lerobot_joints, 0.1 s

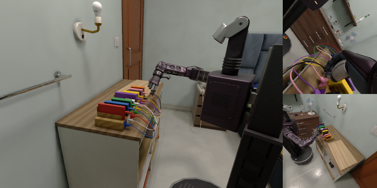R joints 82 41 -74 96 -56 69 105, 463 -29 890, 16 30 -94, -51 84 19, 8, tips 13 28 104, 19 48 106, 5 49 105, -9 36 47, -18 36 43. Torso joints 509. Base. Camera -69 703 1214, 61 -71 -34, -75 -66 3
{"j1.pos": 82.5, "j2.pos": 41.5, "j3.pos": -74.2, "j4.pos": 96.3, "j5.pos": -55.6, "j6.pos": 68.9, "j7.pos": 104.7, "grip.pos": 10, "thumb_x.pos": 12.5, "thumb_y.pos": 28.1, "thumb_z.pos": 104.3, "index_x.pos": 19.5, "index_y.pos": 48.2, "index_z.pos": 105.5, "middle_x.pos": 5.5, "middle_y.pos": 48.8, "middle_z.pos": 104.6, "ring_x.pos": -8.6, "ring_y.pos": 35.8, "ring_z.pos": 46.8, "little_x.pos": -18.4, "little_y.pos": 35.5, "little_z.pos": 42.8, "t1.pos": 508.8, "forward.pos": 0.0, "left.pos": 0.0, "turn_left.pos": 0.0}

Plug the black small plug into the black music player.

{"j1.pos": 85.5, "j2.pos": 37.2, "j3.pos": -77.7, "j4.pos": 90.2, "j5.pos": -58.3, "j6.pos": 71.3, "j7.pos": 110.0, "grip.pos": 0, "thumb_x.pos": 14.1, "thumb_y.pos": 46.5, "thumb_z.pos": 97.4, "index_x.pos": 17.8, "index_y.pos": 38.8, "index_z.pos": 102.1, "middle_x.pos": 4.8, "middle_y.pos": 40.4, "middle_z.pos": 100.3, "ring_x.pos": -8.9, "ring_y.pos": 35.1, "ring_z.pos": 47.2, "little_x.pos": -17.9, "little_y.pos": 35.1, "little_z.pos": 42.9, "t1.pos": 508.8, "forward.pos": 0.0, "left.pos": -0.1, "turn_left.pos": 0.0}
